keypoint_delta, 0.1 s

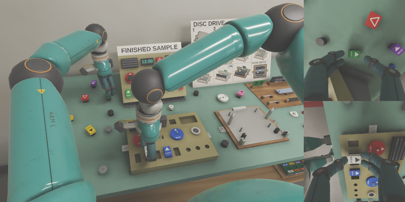R -4 453 291, 0 100 1, -20 -1 98, 29, tips 0 -24 145, 12 23 146, -12 23 147. L -186 467 590, 0 100 0, -55 0 83, 47, tips 0 32 145, 12 -32 147, -12 -31 147. Base. Camera 1319, 1 67 74, 100 -1 0

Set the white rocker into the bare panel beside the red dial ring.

R498503500498500511503500483t500509497i500491497m500493498 L499506500497500503503500496t500500500i500500500m500499500 B500500500
